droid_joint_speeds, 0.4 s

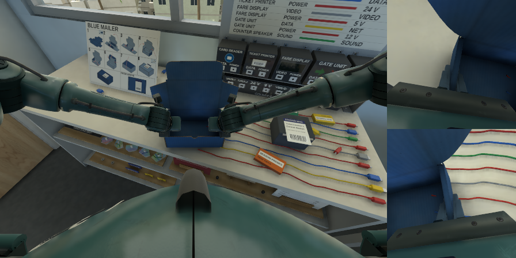R joints 95 26 -126 106 43 -58 103, 514 -109 780, 57 0 -82, 0 -100 1, 9. L joints 91 26 -121 105 42 -61 101, 517 101 780, 57 1 -82, 1 -100 -1, 9. Torso joints 332. Base. Head 0 50. Camera 107 0 1255, 64 0 -77, 0 -100 0

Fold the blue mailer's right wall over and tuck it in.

[0.00, 0.08, -0.01, 0.04, -0.03, 0.02, 0.00, 0.73, -0.03, -0.05, 0.03, -0.02, -0.01, -0.02, 0.02, 0.73, -0.002, 0.000, 0.000, 0.000, 0.00, 0.00]
